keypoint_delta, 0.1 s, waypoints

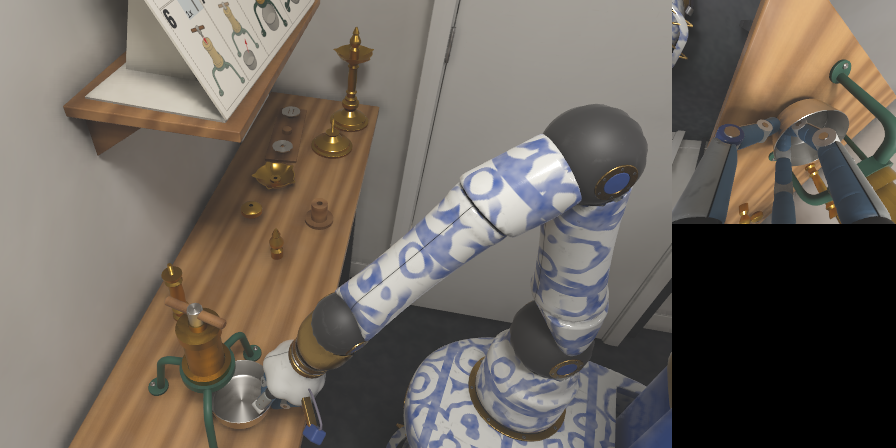R -68 732 374, -40 91 7, -90 -41 16, 1, tips 0 -13 146, 5 2 146, -6 3 146. Base. Camera 773, 3 69 72, 100 -5 0

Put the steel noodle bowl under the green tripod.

R465505510495496501503500499t500507496i488494493m511496493 B500500500
